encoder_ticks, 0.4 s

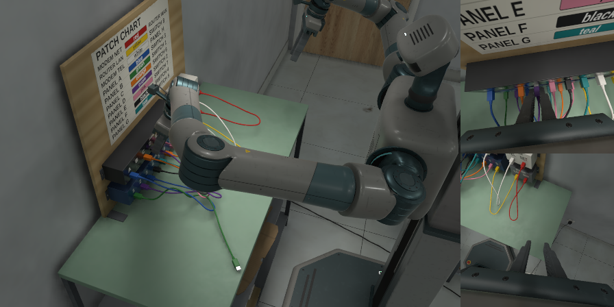R joints 100 83 -69 127 -79 98 -149, 453 -436 270, 30 8 -95, 26 -97 0, 34. L joints 105 24 -105 90 -98 71 -112, 750 103 161, 40 0 -92, 0 -100 0, 14. Torso joints 632. Base. Camera 211 977 1054, 24 -70 -67, -94 -34 2
3183,2996,1266,3490,1149,3165,347,34,3243,2323,849,3070,928,2858,773,14,632,0,0,2048

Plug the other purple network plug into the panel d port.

3182,2995,1265,3488,1147,3165,346,34,3236,2313,850,3037,928,2851,752,0,632,0,0,2048
